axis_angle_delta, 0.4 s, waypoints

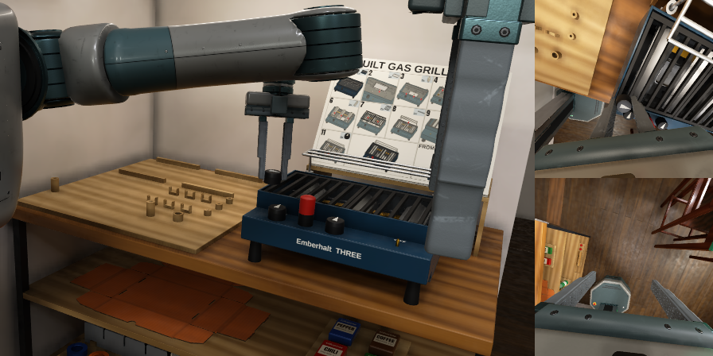R 668 -95 361, 0 0 -100, 0 -100 0, 128. L 359 571 170, 7 -19 -98, 92 38 0, 35. Base. Camera 644 -469 468, -26 92 -27, 95 29 8

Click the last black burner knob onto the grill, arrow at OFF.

right rotation: 0.80 -0.60 0.06 0.1
left position: 9.3 -1.1 0.0; rotation: 0.01 -0.02 1.00 30.7; gripper: 0.0
base: 0.0 0.0 0.0
